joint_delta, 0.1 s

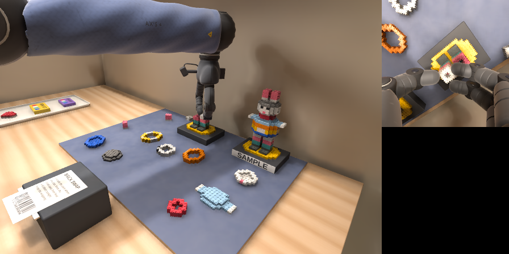R joints 39 0 9 53 -53 -98 -1, 935 -233 83, -5 -1 -100, 68 73 -4, 15, tips 0 -20 159, 15 18 160, -15 17 160. Torso joints 926. Base. Camera 417 -638 356, 67 60 -43, 68 -74 2

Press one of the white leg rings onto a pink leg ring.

R500495509509497488498504t500498500i500503500m500503500 B500500500
